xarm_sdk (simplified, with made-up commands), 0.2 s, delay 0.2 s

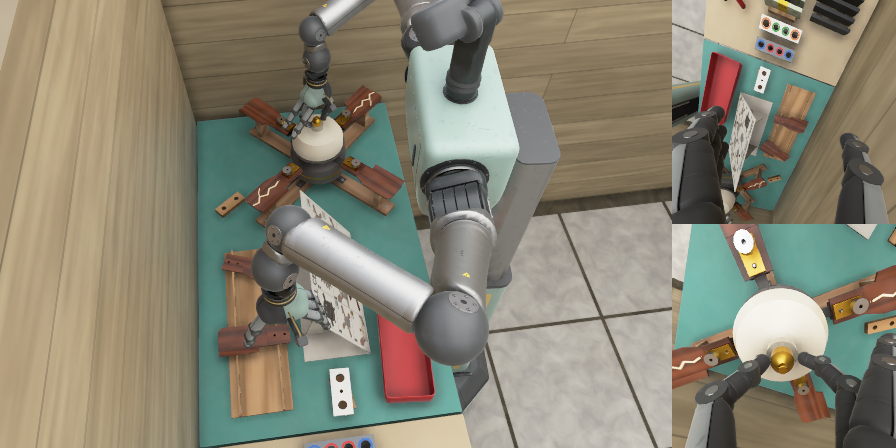R 344 -413 236, 3 2 -100, 82 57 4, 31, tips 0 -26 144, 23 101 131, 0 24 146, -23 101 131. L 407 381 499, 0 0 -100, 94 35 0, 126, tips 0 76 145, 23 -74 147, 0 -74 147, -23 -74 147. Base. Camera 324 859 1565, -2 -56 -83, -100 3 0
right.set_servo_cartesian([344.1, -412.9, 235.9, 177.7, 0.2, 125.0])
right.set_gripper_position(212)
right.move_thumb(0.0, -25.5, 144.4)
right.move_index(23.0, 101.0, 130.7)
right.move_middle(0.0, 23.7, 146.4)
right.move_ring(-23.0, 101.0, 130.7)
left.set_servo_cartesian([407.2, 380.8, 499.2, -179.9, -0.1, 110.3])
left.set_gripper_position(850)
left.move_thumb(0.0, 75.7, 144.9)
left.move_index(23.0, -74.0, 146.6)
left.move_middle(0.0, -74.0, 146.6)
left.move_ring(-23.0, -74.0, 146.6)
base.move(0.0, 0.0, 0.0)

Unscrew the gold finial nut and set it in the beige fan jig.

right.set_servo_cartesian([344.3, -414.0, 236.4, 177.5, 0.3, 72.5])
right.move_thumb(0.0, -25.3, 144.3)
right.move_index(23.0, 103.1, 128.7)
right.move_middle(0.0, 23.4, 146.3)
right.move_ring(-23.0, 103.1, 128.7)
base.move(0.2, 0.1, 0.0)
